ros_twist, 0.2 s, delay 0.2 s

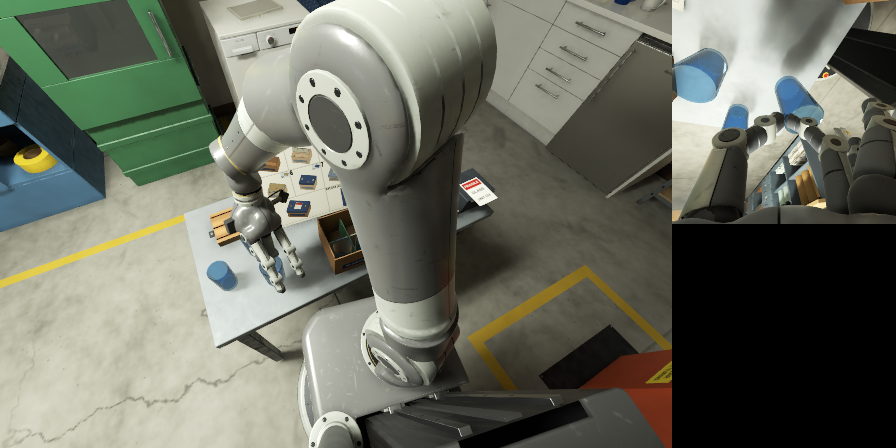R 338 249 153, -30 9 -95, -80 -57 19, 0, tips 0 -10 175, 30 107 170, 0 10 178, -30 107 170. Base. Camera 7 140 773, 52 -13 -84, -24 -97 0

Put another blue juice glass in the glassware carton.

twist: {linear: {x: 0.091, y: -0.176, z: 0.155}, angular: {x: -0.05, y: 0.03, z: 0.91}}
gripper: {position: 0.000}
thumb: {thumb_x: 0.000, thumb_y: 0.000, thumb_z: 0.000}
index: {index_x: 0.000, index_y: 0.009, index_z: -0.004}
middle: {middle_x: 0.000, middle_y: 0.000, middle_z: 0.000}
ring: {ring_x: 0.000, ring_y: 0.000, ring_z: 0.000}
cmd_vel: {linear: {x: 0.000, y: 0.000}, angular: {z: 0.00}}
